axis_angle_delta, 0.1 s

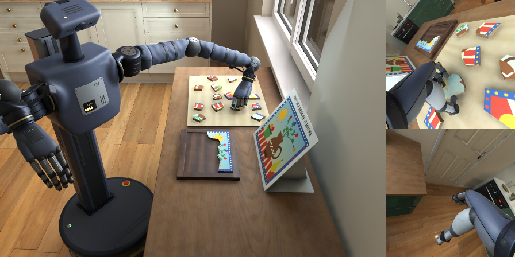R 420 -320 313, 0 0 -100, 100 0 0, 96, tips 15 -12 123, 21 106 124, 4 106 125, -13 107 122, -28 104 102. L 390 616 16, 0 0 -100, -16 99 0, 33, tips 15 -14 109, 15 -80 110, 6 -43 74, -10 -40 66, -21 -39 60. Base. Camera 1071 -532 891, -51 60 -61, 77 64 -1

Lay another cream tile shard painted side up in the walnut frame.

left position: 0.0 0.0 0.0; gripper: 2.9; thumb: 0.1 -0.4 -0.2; index: 0.1 0.4 -0.2; middle: 0.0 0.0 0.0; ring: 0.0 0.0 -0.1; little: 0.0 0.0 0.0
